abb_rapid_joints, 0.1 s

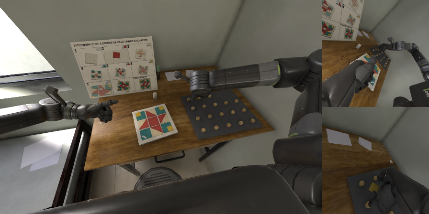R joints 104 52 -116 123 56 -92 124, 427 -271 1031, 3 1 -100, 66 -76 1, 12, tips 18 28 107, 18 65 108, 6 45 64, -10 42 58, -22 42 52. L joints 103 64 -130 109 -1 52 160, 311 133 1109, -71 -69 -16, -70 68 21, 0, tips 54 -100 78, 23 -47 56, 6 -37 54, -12 -35 50, -28 -37 61. Torso joints 389. Base. Head -10 52. Camera 66 -13 1474, 60 -11 -79, -17 -98 0
T_ROB_R: MoveAbsJ [104.0,51.5,-115.8,123.4,56.2,-92.0,124.1], vmax, fine, tool0;
T_ROB_R: g_MoveTo 11.8;
T_ROB_R: Set_thumb [17.7,27.9,106.8];
T_ROB_R: Set_index [17.7,64.5,108.1];
T_ROB_R: Set_middle [6.1,44.9,64.1];
T_ROB_R: Set_ring [-10.0,41.7,57.6];
T_ROB_R: Set_little [-21.7,41.5,52.4];
T_ROB_L: MoveAbsJ [103.1,63.8,-129.6,108.6,-0.9,52.3,159.7], vmax, fine, tool0;
T_ROB_L: g_MoveTo 0.0;
T_ROB_L: Set_thumb [54.3,-99.8,77.7];
T_ROB_L: Set_index [22.8,-46.7,56.4];
T_ROB_L: Set_middle [5.8,-37.4,54.4];
T_ROB_L: Set_ring [-12.1,-35.2,49.6];
T_ROB_L: Set_little [-27.7,-37.2,60.8];
Set_torso [388.7];
Set_base [0.0,0.0,0.0];
Set_head [-10.1,52.0];

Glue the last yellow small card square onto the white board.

T_ROB_R: MoveAbsJ [104.1,46.8,-115.6,129.2,55.8,-91.4,125.4], vmax, fine, tool0;
T_ROB_R: g_MoveTo 0.0;
T_ROB_R: Set_thumb [17.5,30.7,105.2];
T_ROB_R: Set_index [17.8,59.9,106.3];
T_ROB_R: Set_middle [6.1,45.0,64.0];
T_ROB_R: Set_ring [-10.1,41.9,57.3];
T_ROB_R: Set_little [-21.4,41.6,52.5];
T_ROB_L: MoveAbsJ [102.9,63.7,-129.6,108.5,-0.9,52.3,159.5], vmax, fine, tool0;
T_ROB_L: Set_thumb [54.3,-99.8,77.8];
T_ROB_L: Set_index [22.9,-48.6,55.2];
T_ROB_L: Set_middle [5.5,-41.5,54.5];
T_ROB_L: Set_ring [-12.5,-37.2,47.4];
T_ROB_L: Set_little [-28.0,-38.7,58.4];
Set_torso [389.8];
Set_base [0.2,0.0,0.0];
Set_head [-10.0,51.9];
